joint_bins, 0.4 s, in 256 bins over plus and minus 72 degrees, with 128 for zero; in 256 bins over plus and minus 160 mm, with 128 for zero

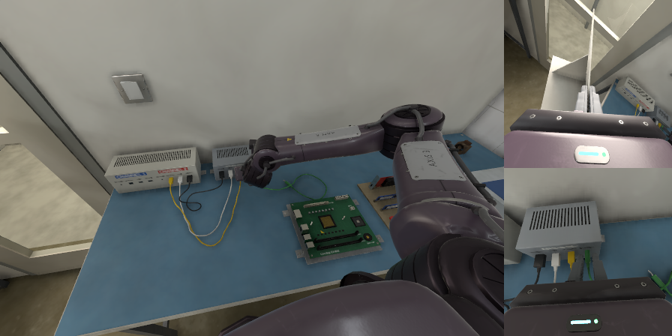R joints 89 50 -109 109 -52 -50 -27, 582 -231 69, 70 -19 -69, -26 -97 0, 16. L joints 88 110 -54 101 -72 14 -66, 438 571 378, 77 -3 -63, 25 -91 34, 3. Torso joints 736. Base. Head -25 46. Camera 128 -32 598, 63 -29 -72, -42 -91 0

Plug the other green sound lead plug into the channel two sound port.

136 152 129 146 130 141 107 56 128 128 128 128 128 128 128 0 128 128 128 128 128 128
